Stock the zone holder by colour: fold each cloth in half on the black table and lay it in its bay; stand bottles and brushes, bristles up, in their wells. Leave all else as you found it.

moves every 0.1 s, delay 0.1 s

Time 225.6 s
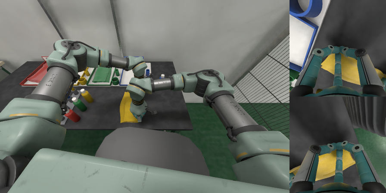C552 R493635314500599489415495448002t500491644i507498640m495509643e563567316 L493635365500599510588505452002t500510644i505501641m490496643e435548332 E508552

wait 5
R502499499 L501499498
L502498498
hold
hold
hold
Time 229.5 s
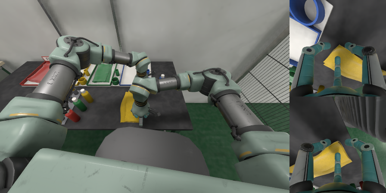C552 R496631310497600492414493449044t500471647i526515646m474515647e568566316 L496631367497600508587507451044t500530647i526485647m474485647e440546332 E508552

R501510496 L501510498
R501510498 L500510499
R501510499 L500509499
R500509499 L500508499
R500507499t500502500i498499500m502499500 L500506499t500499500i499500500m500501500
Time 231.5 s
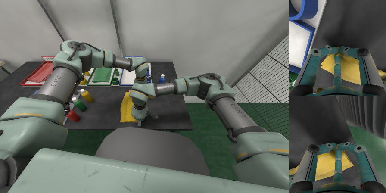C552 R493637310496600493414493449002t500488643i507504641m496505639e565570316 L493637365496600508587507451005t500512642i507496641m491494641e438549332 E508552

R497499501t500515492i485491490 L496500497t500488494i485509490m515510490
R497500501i484491489 L496500497t500487494
R497500501t500516492m512491492 L495501497
R497500501m512491491 L495501496m516510490
R497500501t500516491 Lt500487493i484510489
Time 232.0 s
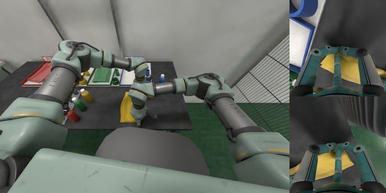C552 R492637311496600493414493449001t500488644i507504642m496505640e564570316 L492637365496600508587507451005t500511643i507495641m491493642e436549332 E508552

Rt500517491i483490488m512490491 Lm516511489
R498500500 L498502498
Lt500486493
Rm513490490
R499498499i482490487 L498499498
R498495499 L498496498
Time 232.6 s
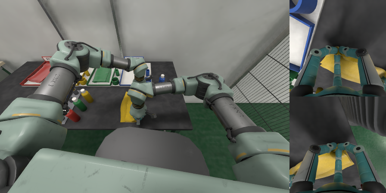C552 R492637312496600493414493449001t500489644i507504642m496505641e564570316 L491637364496600508587507451005t500511643i507495642m491493642e436548332 E508552

R498492499 L498493499m517511489
R498489499t500517490m513489490 L498491499i483511488
R499488499 L498489499
R499488498 L499487498t500485492m517512488
R499489498m514489489 L499488498
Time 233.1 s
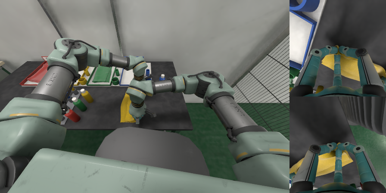C552 R491634311496600493414493449001t500489645i506504642m496506641e563568316 L491634364496600507587507452005t500511644i507496642m491493643e435546332 E508552

R499491499 L500490499
R500493499 L500493499i482511487m518512487
L500496499
hold
Lt500484491
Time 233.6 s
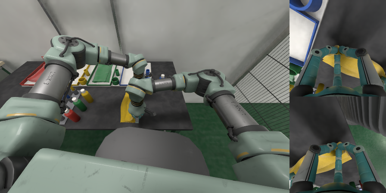C552 R491632311496600493414493449001t500489645i506504642m496506641e563566317 L490632364496600507587507452004t500511644i507496642m491493643e435545332 E508552

R501499499
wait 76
R498494499 L498494499
R495489499 L496489498501500500500
R492483499 L492483498
R491480498501501501500 L491479498502500499500
R490476498 L490475499
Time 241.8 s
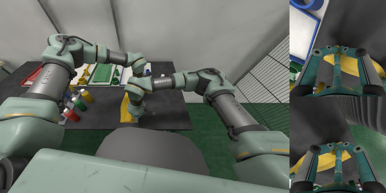C552 R489629311496600493414492449001t500489645i506504642m496506641e561564317 L489629364496600508587508452005t500511644i507496642m491493643e432542331 E508552

R490473498 L490473499502500499500
R490471499501500501500 L490471499
R492471499 L491470498
R492469500502500501500 L492468499502500499500
R493467500502500502500 L493467499504500498500
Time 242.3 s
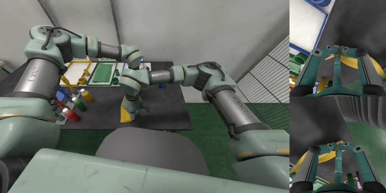C552 R485618311494600494414492449001t500489645i506504642m496506641e558557318 L485618364497599510587508452005t500511644i507496642m491493643e426534329 E508552

R493464501503500503500 L493465500505500498500
R494462502503500503500 L492462502506500498500
R494461503503500503500 L493461503505501498500
R495461504503500502500 L494461505505501498500
R496464506503500502500 L496463506505500498500
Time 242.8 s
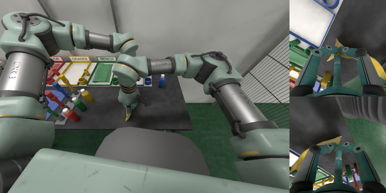C552 R482604313491600498414491449001t500489645i506504642m496506641e557547318 L482604365500599517587508452004t500511644i507496643m491493643e420526325 E508552

R498466507503500503500 L497466507506500498500
R500470509504500503500 L499470508506500497500
R502473511504500503500 L501473510507500497500
R503475514504500503500 L503475513507500497500
R505476517504500503500 L504475517507500497500
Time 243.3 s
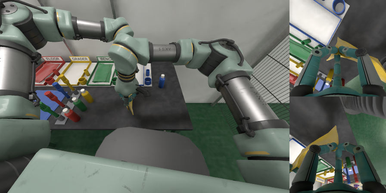C552 R481592317487599503415491449001t500489645i506504642m496506641e559539317 L481592369504597525588509452004t500511644i507496643m491493643e417521322 E508552

R507476522504500504500 L506476521507501497500
R508476525504500504500 L507476525507501497500
R510477529504501504500 L509477528507501497500
R510477531504500503500 L510477531508500497500
R512477534505501503500 L511477533508500497500
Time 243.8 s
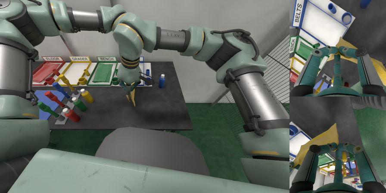C552 R484583327483598508415489448001t500489645i506504642m496506641e563534316 L483583379508594534588510453004t500511644i507496643m491493643e419519322 E508552

R512478536505500503500 L512478535508500497500
R513479537505500504500 L512479536507500497500
R514480538504500504500 L513480537507500496500
R515480539504500504500 L513481538507500496500
R515481539504501503500 L513481539508500497500
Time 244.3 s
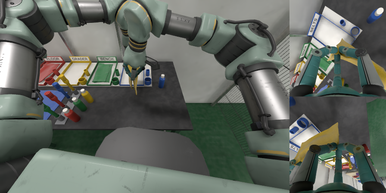C552 R488575342478597513415488448001t500489645i506504642m496506641e568530315 L488575395512590543588510454004t500511644i507496643m491493643e427519324 E508552

R515482539505501503500 L513482539508500497500
R515484539505501503500 L513483538508501497500
R515485538505500503500 L513485537508501497500
R514486537504500503500 L513486536508500497500
R514487535504500503500 L513488534508500497500
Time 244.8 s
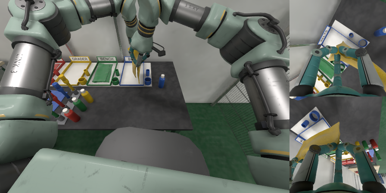C552 R493568358474595519416487448001t500489645i506504642m496506641e569528314 L493568411516584551588511454004t500511644i507496643m492494643e437522327 E508552

R513489533504500504500 L512489532508500497500
R513490530505500504500 L511491529507500497500
R512492527505501503500 L510491526507500497500
R511493524505501503500 L510494522507500497500
R509495520504501503500 L508495518508500497500
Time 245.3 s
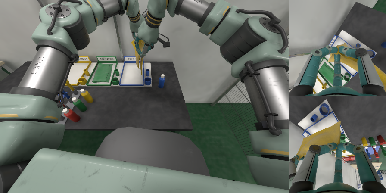C552 R498564372469592524416486447001t500489645i506504642m496506641e569528314 L497565424520579559589511455004t500511644i507496643m492494643e449526329 E508552

R506497512 L506497511
L502498505
L501498500502500499500
R501499499501500500500
hold
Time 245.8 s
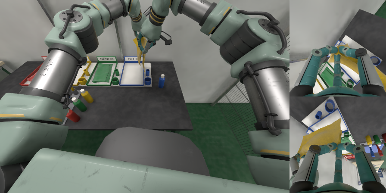C552 R500564376467591527416486447001t500489645i506504642m496506641e569529314 L499564429522574563589512456004t500511644i507496643m492494643e451528330 E508552

hold
hold
hold
R500498498
hold
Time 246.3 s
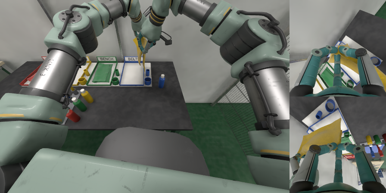C552 R500564376468591527416486447001t500489645i506504642m496506641e569529314 L499564429522574563589512456004t500511644i507496643m492494643e451528330 E508552

hold
hold
hold
hold
hold
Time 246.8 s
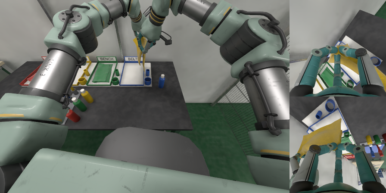C552 R500564376468591527416486447001t500489645i506504642m496506641e569529314 L499564429522574563589512456004t500511644i507496643m492494643e451528330 E508552

hold
hold
hold
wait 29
B500501500
B500505500
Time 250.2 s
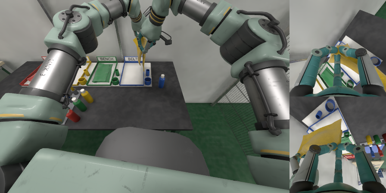C552 R500564376468591527416486447001t500489645i506504642m496506641e569529314 L499564429522574563589512456004t500512644i507496643m492494643e451528330 E508552

B499512499
B498520499
B498527499
R495499498 B498534499
B498540498
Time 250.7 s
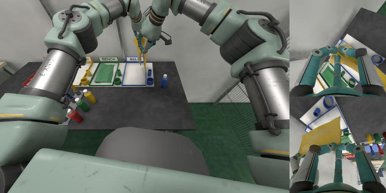C552 R499563376467590527416486447001t500489645i506504642m496506641e566529315 L498564429522574564589512456004t500512644i507496643m492494643e448528330 E508552

B497546497
B496552497
B496557497
B496561497
B496564497
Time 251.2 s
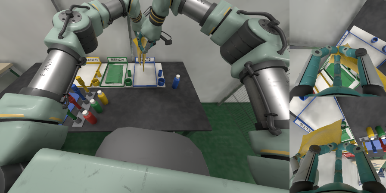C552 R500564376467591527416486447001t500489645i506504642m496506641e565529315 L499564429522574564589512456004t500512644i507496643m492494643e447528330 E508552

B495567497
B495569497
B495571497
B496571497
B496571497
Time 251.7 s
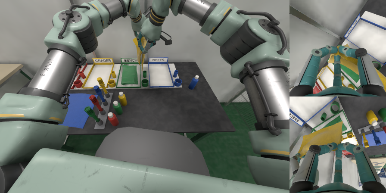C552 R500564376467591527416486447001t500489645i506504642m496506641e565529315 L499564429522574564589512456004t500512644i507496643m492494643e447528330 E508552

B495570497
B495568497
B496565497
B496561497
B496557497
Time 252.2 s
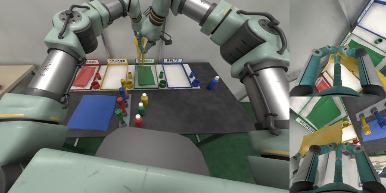C552 R500564376468591527416486447001t500489645i506504642m496506641e567529314 L499564429522574564589512456004t500512644i507496643m492494643e449528330 E508552

B496553497
B497548498
B497542498
B498535498
B498528498
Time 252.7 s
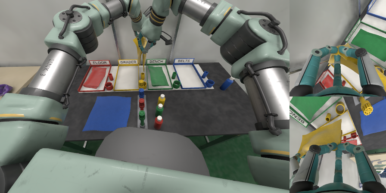C552 R500564376468591527416486447001t500489645i506504642m496506641e569529314 L499564429522574563589511456004t500512644i507496643m492494643e451528330 E508552

B499521499
B499514500
B499507500
hold
hold
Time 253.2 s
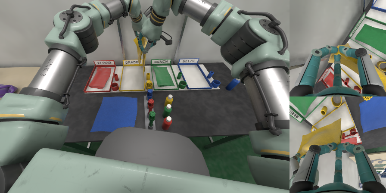C552 R500564376468591527416486447001t500489645i506504642m496506641e570529314 L500564429522574563589512456004t500512644i507496643m492494643e452528330 E508552

hold
hold
hold
hold
hold
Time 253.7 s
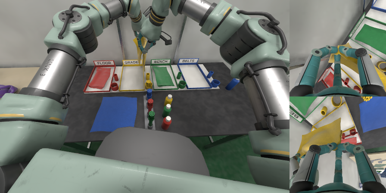C552 R500564376468591527416486447001t500489645i506504642m496506641e569529314 L499564429522574563589512456004t500512644i507496643m492494643e451528330 E508552

hold
hold
hold
hold
hold
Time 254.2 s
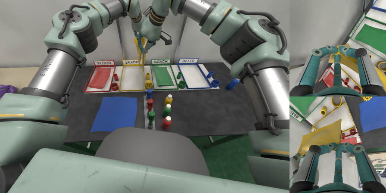C552 R500564376468591527416486447001t500489645i506504642m496506641e569529314 L499564429522574563589512456004t500512644i507496643m492494643e451528330 E508552

hold
hold
hold
hold
hold
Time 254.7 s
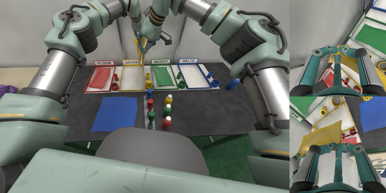C552 R500564376468591527416486447001t500489645i506504642m496506641e569529314 L499564429522574563589512456004t500512644i507496643m492494642e451528330 E508552

hold
hold
hold
hold
hold
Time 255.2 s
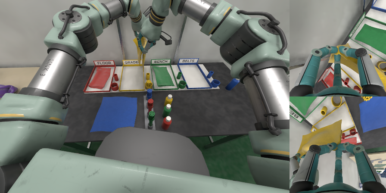C552 R500564376468591527416486447001t500489645i506504642m496506641e569529314 L499564429522574563589512456004t500512644i507496643m492494642e451528330 E508552

hold
hold
hold
hold
hold
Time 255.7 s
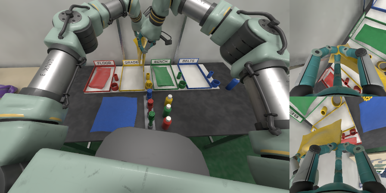C552 R500564376468591527416486447001t500489645i506504642m496506641e569529314 L499564429522574563589512456004t500512644i507496643m492494642e451528330 E508552

hold
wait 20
R492504498501500500500 L491504497
R482509499502500500500 L481509497500499501500
R472515499503500500500 L470515498
R467518500504500499500 L464518498500498501500
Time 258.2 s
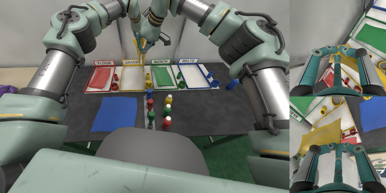C552 R496566377468590528416486447001t500489645i506504642m496506641e566531315 L496565429521574564589512456004t500512644i507496643m492494642e446529330 E508552

R465520499504500499500 L462521499
R464522499504499499500 L462522498501499501500
R464523499504499500500 L462523498501499501500
R464524499504499500500 L462523498501499501500
R464525499505500500500 L462525499500498501500
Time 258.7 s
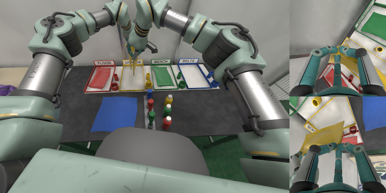C552 R483574377468589532417490446001t500489645i506504642m496506641e556536317 L481575429519574564590514458004t500512644i507496643m492494642e432533329 E508552

R464526499504500500500 L462526499
R466526500504500500500 L464526499500499501500i481511486
R468526500504500500500 L466525499500499502500
R471526499504500500500 L469526499
R474526498504499500500 L472525499501498502500
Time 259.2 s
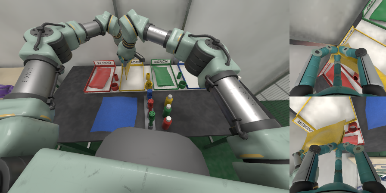C552 R469585378469587537417493445001t500489645i506504642m496506641e545543317 L466585430517574565590515459004t500512644i508496643m492494642e423539328 E508552

R478524499504499500500 L476525498
R481524498504499500500 L480524498501498501500
R486522499505500499500 L486522498
R491522498 L491522498500499501500
R496520498503500500500 L496520498500499501500
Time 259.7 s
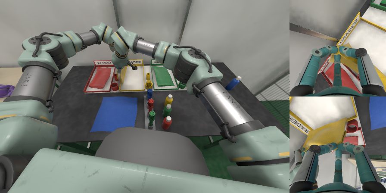C552 R460596378469586541417497444001t500489645i506504642m496506641e538550316 L457596430514574565591516461004t500512644i508496643m492494642e418545327 E508552

R500519498 L499519498
R503519498 L503518498
R505518499500500501500 L505517498
R506516498 L506516498
R506514499499499501500 L506514498
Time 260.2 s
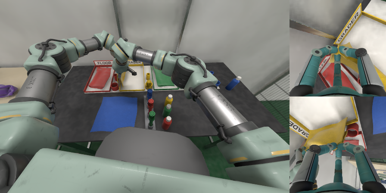C552 R460604378469585543417498444001t500489645i506504642m496506641e539555316 L457604430513574565591517462004t500512644i508496643m492494642e419549328 E508552

R505509498
L503504497
hold
hold
hold
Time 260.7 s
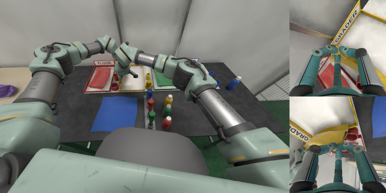C552 R461608378468585542418496443001t500489645i506504642m496506641e540557316 L458608430513574565591517462004t500512644i508496643m492494642e420551328 E508552

hold
hold
hold
L502497497
hold
hold
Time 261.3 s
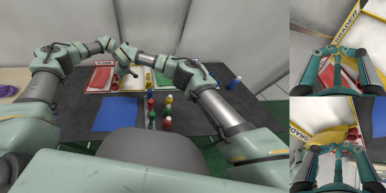C552 R461608378468585542418496443001t500489645i506504642m496506641e540557316 L458608430513574565591517462004t500512644i508496643m492494642e420550328 E508552

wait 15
R504501499499500501500 L504502498
R508505499497500501500 L507505498500500499500
R512507500496499501500 L511507498
R514507500495499501500 L513507499500501498500
R516507499495499501500 L515506499
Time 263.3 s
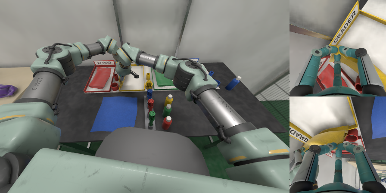C552 R463609378467586539418494443001t500489645i506504642m496506641e542558316 L460609430514574565591516462004t500512644i508496643m492494642e422552328 E508552

R517506499495499501500 L516506499
R518507499495499501500 L517506498500500499500
R517507499495499501500 L518507498500501499500
R518508500495499500500 L518508498500501498500
R518509500494499499500 L517509499500501498500
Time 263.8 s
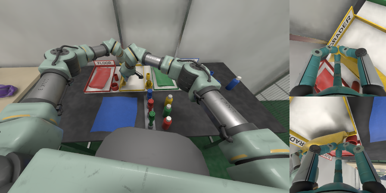C552 R469613379465588532419489443001t500489645i506504642m496506641e547561317 L466613430516574565591514461004t500512644i508496643m492494642e426554330 E508552

R519510500494499499500 L518510499500501498500
R519511500494499499500 L518511499500501498500
R520512500494499499500 L519512499501500498500
R519513500494499499500 L520513498501501498500
R519513500493499499500 L518513498501500498500
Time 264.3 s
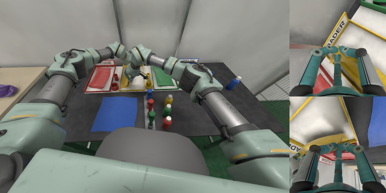C552 R476618379466591524419485443001t500489645i506504642m496506641e549562317 L473618431519574565591512460004t500512644i508496643m492494642e432559331 E508552

R517512499494499499500 L517512498500501497500
R516512499495499499500 L516512498
R515512499496500499500 L515512498
R515513499497500499500 L515512498501500499500
R515513499497500500500 L514513497
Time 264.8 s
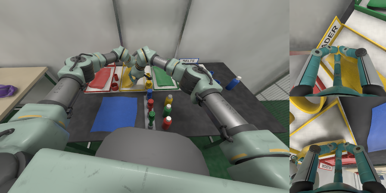C552 R483624380467593517420482443001t500489645i506504642m496506641e549565317 L480624432522573564591509459004t500512644i508496643m492494642e437563331 E508552

R514514499 L513514497
R513513499498499500500 L513513497501500500500
R512512499498499500500 L512512497
R511511498497499500500 L511511497
R510509498497500500500i482489487 L508508497501500499500
